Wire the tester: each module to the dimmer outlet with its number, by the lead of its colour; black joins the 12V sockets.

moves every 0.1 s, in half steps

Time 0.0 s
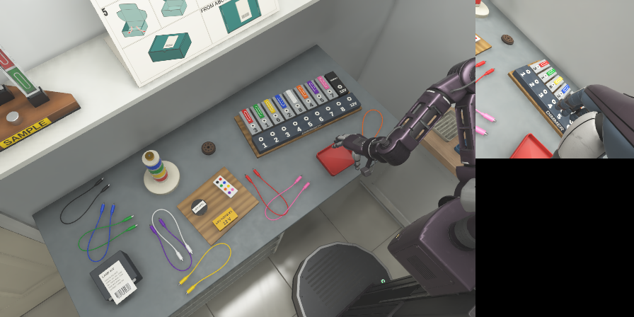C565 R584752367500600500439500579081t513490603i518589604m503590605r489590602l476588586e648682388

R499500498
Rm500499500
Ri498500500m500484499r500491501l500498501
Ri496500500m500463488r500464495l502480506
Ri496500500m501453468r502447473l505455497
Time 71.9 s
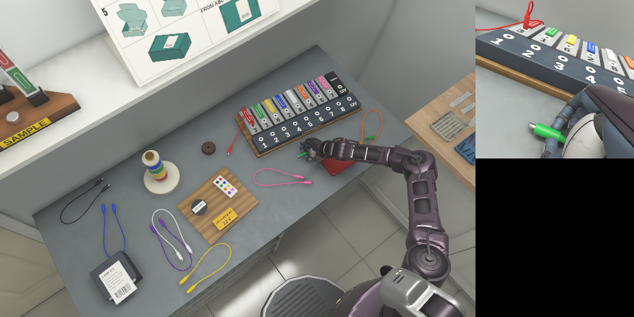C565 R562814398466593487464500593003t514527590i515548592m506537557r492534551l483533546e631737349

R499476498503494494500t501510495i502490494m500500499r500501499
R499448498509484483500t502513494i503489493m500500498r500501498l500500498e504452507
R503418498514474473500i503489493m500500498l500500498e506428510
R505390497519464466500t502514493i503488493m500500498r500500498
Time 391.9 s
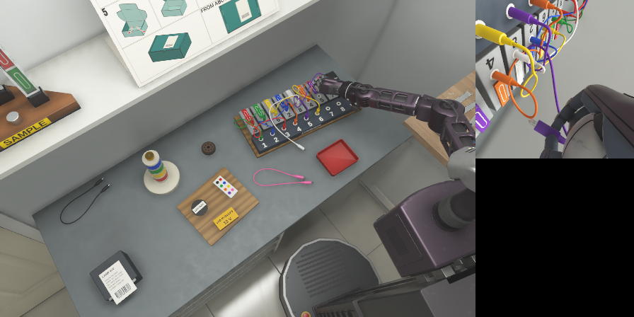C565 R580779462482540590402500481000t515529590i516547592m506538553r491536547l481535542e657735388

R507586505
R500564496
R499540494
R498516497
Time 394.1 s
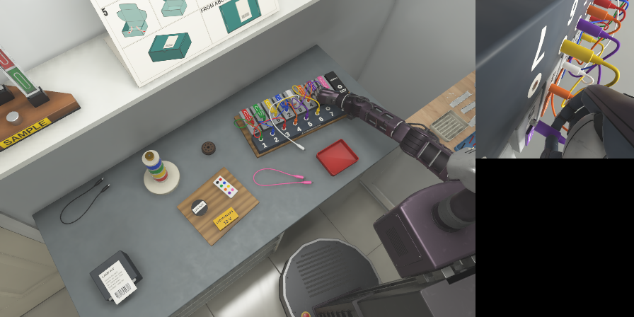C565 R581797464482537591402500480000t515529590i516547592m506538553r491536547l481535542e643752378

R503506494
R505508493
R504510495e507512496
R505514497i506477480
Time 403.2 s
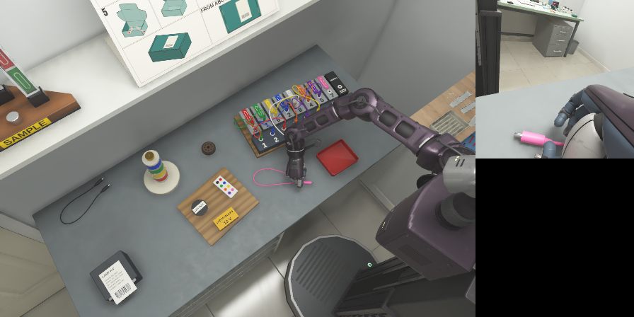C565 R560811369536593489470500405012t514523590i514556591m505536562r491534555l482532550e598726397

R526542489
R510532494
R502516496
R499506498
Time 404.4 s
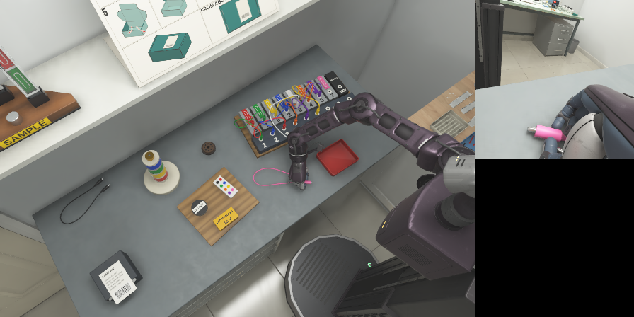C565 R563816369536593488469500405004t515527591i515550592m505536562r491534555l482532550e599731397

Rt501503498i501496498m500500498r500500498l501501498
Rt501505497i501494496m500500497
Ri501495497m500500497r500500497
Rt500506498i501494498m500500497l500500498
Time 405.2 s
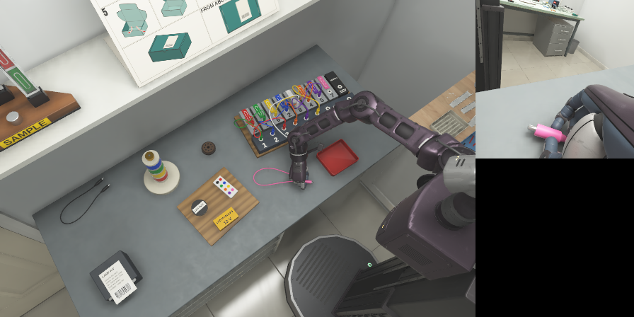C565 R563814369536593489469500405003t515527590i515548592m505537556r492534550l482534545e599730397

Rt500504498m500500498r500500498l500501498
Ri501496498m500501498r500501498
hold
hold
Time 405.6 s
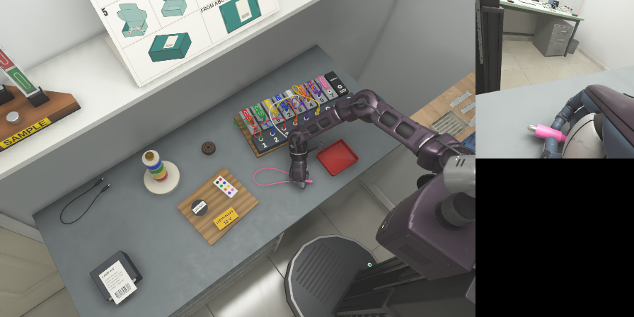C565 R563813369536593488469500405003t515527590i516548592m505538553r492535548l482534544e599729398

R501476497t501509496i502492495m500500501r500501500
R501446497t502515492i503486490
R499398498t502518490i503484489r500501499
R501362497t502518489i502484489m500500499
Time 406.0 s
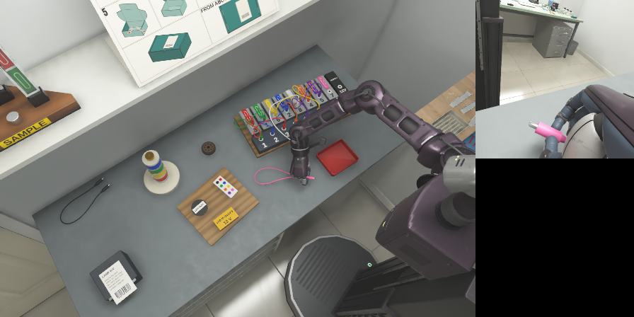C565 R562801369535593489469500405001t515529590i516547591m505537554r492536548l482534544e601722401

R501338497t502519489i503483489l500501499
R502338496t503521487i505481487
R500368496t503523485i505479484
R500408496t503524483i505478482
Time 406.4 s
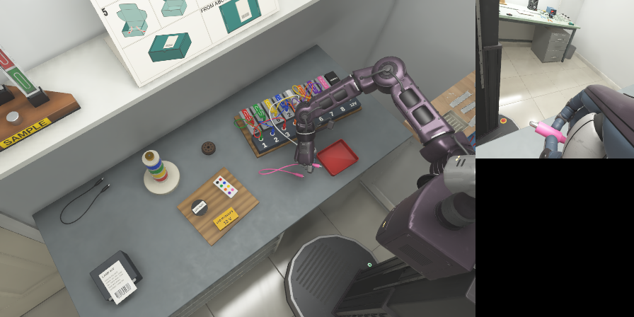C565 R563774369535593489469500405000t515529590i516547591m505537553r492536547l482535543e607702406

R500454496
R501482497
Rt503522485i505479484r500501499
Rt502518488i504483487m500501499l500500499
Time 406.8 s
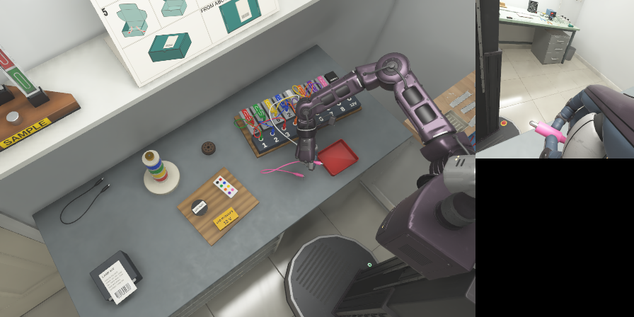C565 R563770369536593489469500405000t515529590i516547592m505537553r492536547l482535543e609698406

Rt501514492i503487491m500501498r500501498
Rt501511494i503489493
Rr499500500
R498500497m500500501
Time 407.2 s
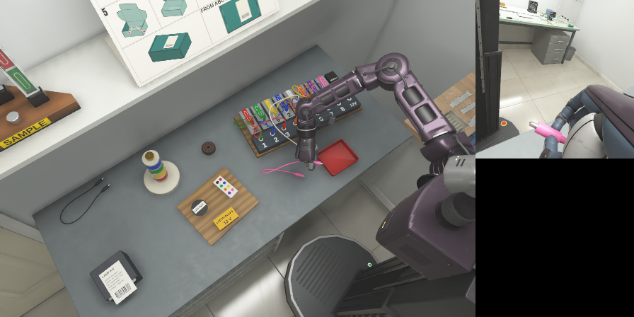C565 R563770369536593488469500405002t515529590i515547592m505538551r491537546l481535542e608699406

hold
hold
R501500497
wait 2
R490502487500504507500
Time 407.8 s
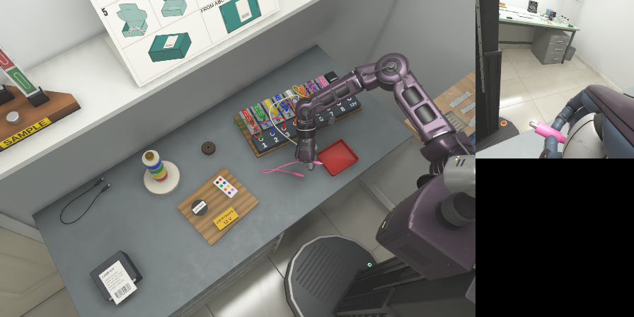C565 R562770369535593488469500405002t515529590i515547591m505538552r491537546l481535542e608699406

R478504474500508516500
R457506451499516531500
R442504432497524543500
R433496421494530552500t501513493i503488492l500500501
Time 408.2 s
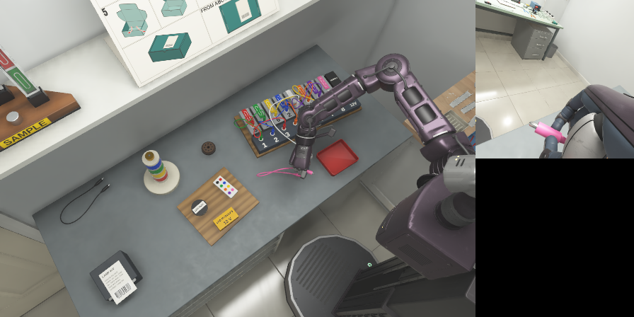C565 R553772359514598485459492409002t515529590i515547591m505538552r491537546l481535542e609700406

R436488422492530553500t501516491i503486490
R450484439493524543500t502518489i504483488
R467486459496518528500t502520487i504482486
R483492480497510515500t503522485i505480484
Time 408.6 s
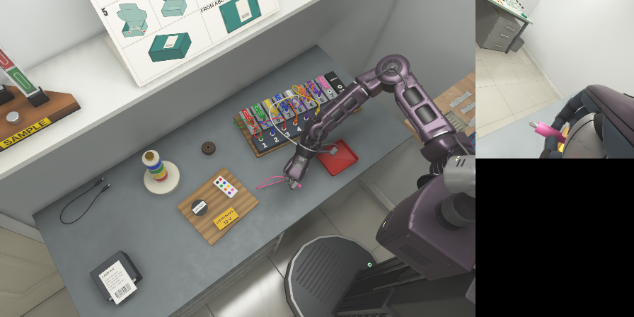C565 R544769349488597481450477416001t515529590i516547591m505538552r491537547l481535543e610701407

Rt502520487i504481486
Rt501516491i503485490m500500499l501500499
Rt500511494i502489493
R500500496
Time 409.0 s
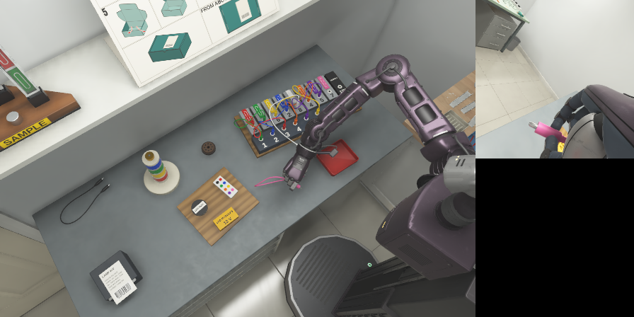C565 R543769349485597481450476417002t514529590i517547592m505538552r491537546l482535542e610701407

hold
hold
hold
hold
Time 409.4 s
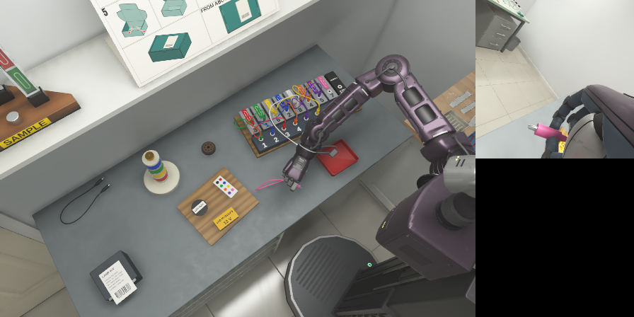C565 R543769349485597481450476417002t514529590i517547591m505538551r491537546l482535542e610701407

hold
hold
Rt503512494m500500501l500500501
hold
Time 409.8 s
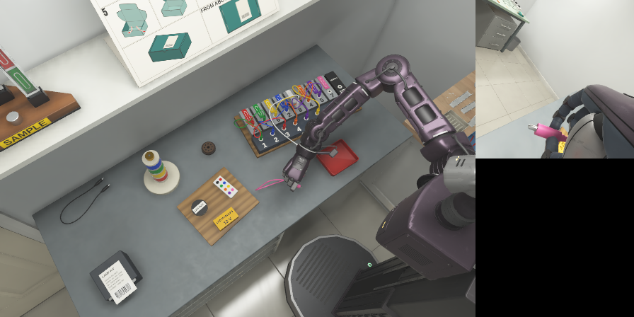C565 R543769349485597481450476417002t514529590i517547591m505538552r491537547l481535542e610701407

hold
R498496497
R493494492500502500500e494486497
R487488489500504500500e481476491
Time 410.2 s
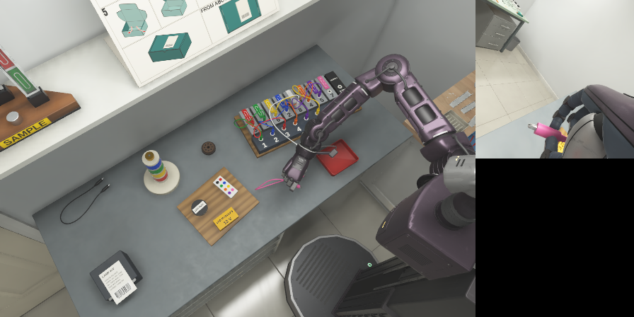C565 R543769349485597481450476417002t514529590i517547591m505538552r491537547l481535542e609701406

R483484487500506500500e480468489
R477480488500508500500e476468486
R473480490500510500500e478464485
R472476496500514500500e476458482
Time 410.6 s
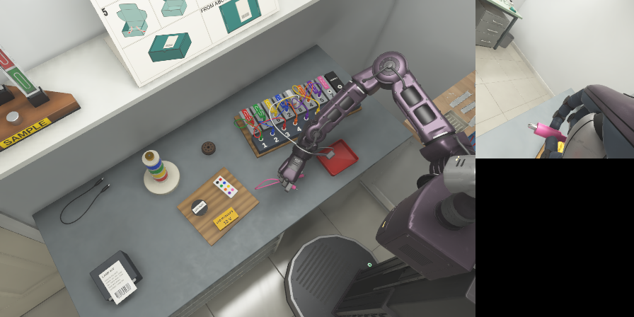C565 R538765347484597481445476420002t515529590i517547591m505538552r491537547l481535542e605694404

R470476501500518500500e480456482
R468476509500520500500e483460482
R469480518500522500500e489464485
R471484526502526499500e493468488
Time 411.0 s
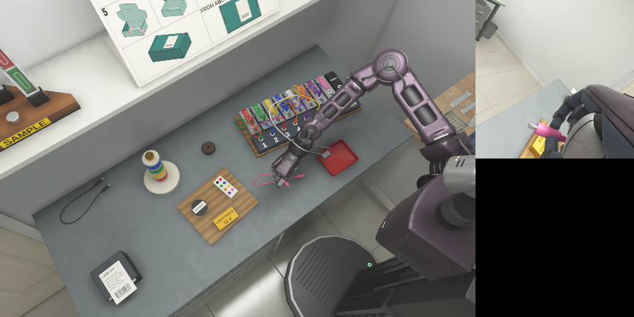C565 R532761350482597483435476428002t515529590i517547591m505538552r491537547l481535542e601687401

R474486531503528501500e499472491
R479490535501528502500e504478495
R485496541500528500500e506488499
R489502548500528500500e513496506
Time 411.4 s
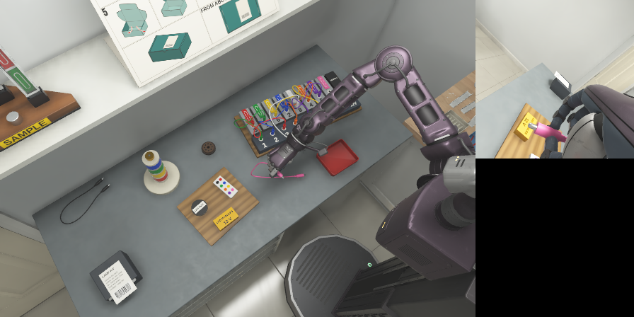C565 R528760357480597487423476441002t515529590i517547591m505538552r491537547l481535542e602682400

R493508551500528500500t503512493e519506512
R497514555501528502500
R503520556500528500500
R511524554500526500500e543548530
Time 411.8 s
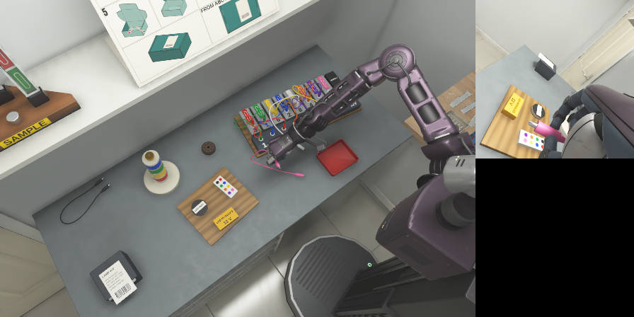C565 R528763368477597491414476456002t516528590i517547591m505538552r491537547l481535542e606685403

R517528553500524500500e559572537
R525534550502520499500e578602542
R532536551502516499500e587618537
R535534544500512500500e585616522
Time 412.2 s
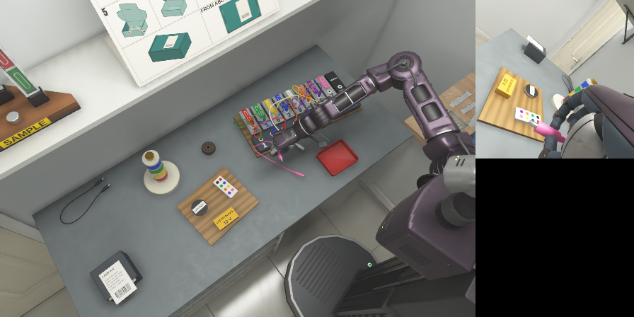C565 R532769378477597494409476467002t516528590i517547591m505538552r491537547l481535542e618701409

R537536539500508500500e579610509
R540538537501506502500e578602499
R545540534503504501500e576590491
R553542531e577580485
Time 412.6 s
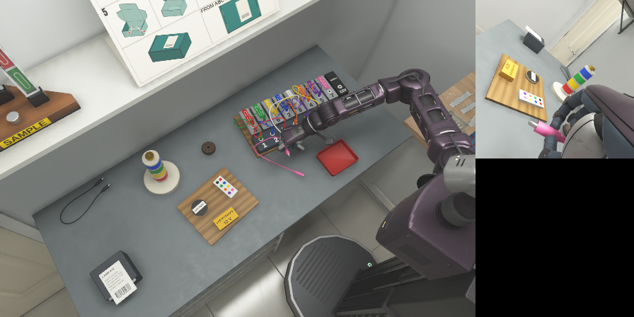C565 R540776386477597495407476471002t516528590i517547591m505538552r491537547l481535542e633721410

R562542526500498500500e575568482
R569542522500494500500e577556478
R575542517500488500500e576544476
R579538509500484500500e574534475
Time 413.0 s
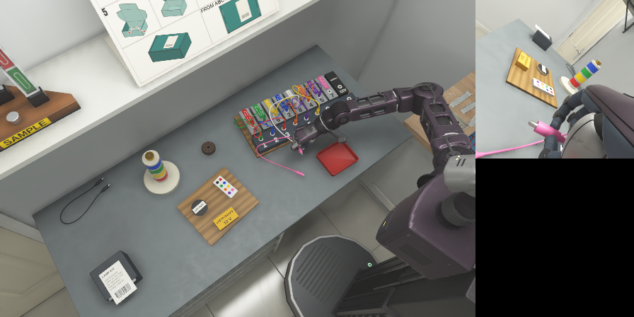C565 R554784390477597493409476466002t516528590i517547591m505538552r491537547l481535542e647732406

R583534503500478500500e569524476
R583526495500474500500e565518476
R582520489501470502500e561508478
R580512483501466502500e555504479
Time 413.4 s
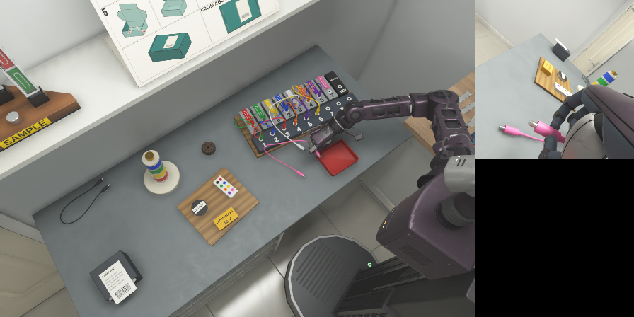C565 R570789389478597490416476452002t516528590i517547591m505538552r491537547l481535542e660735402

R580502479502462499500t503515492i501487492e550496482
R580492474502458499500t503517490i502485490e545488485
R580484470500456500500t503520488i503483488e541480490
R572476469500456500500t502521486i504481486e534476494
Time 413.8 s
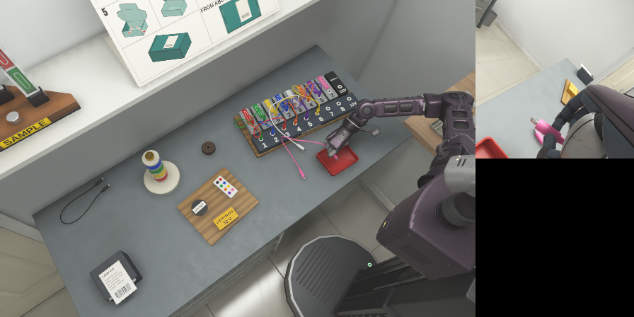C565 R585787385481597485432476431001t518529590i516547591m505538552r491537547l481535542e669733399

R559472470499460498500t502523484i505480484e524480498
R546472476499466498500t502524483i505479483e517484497
R533476481499474498500
R521480485500482500500t502523484
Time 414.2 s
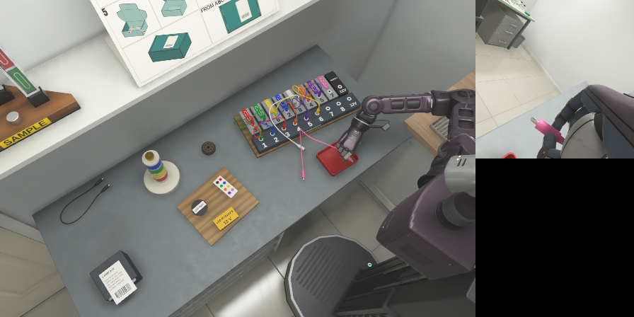C565 R594782381485597481447476418000t518530590i515547591m505538552r491537547l481535542e673730398

R511488491500490500500t501518488i504482487m500500499r500500499l500500499
Rt500514492i503486491m500500498l500501499
Rt499511494i502489494m500500499
R499500498l501500500
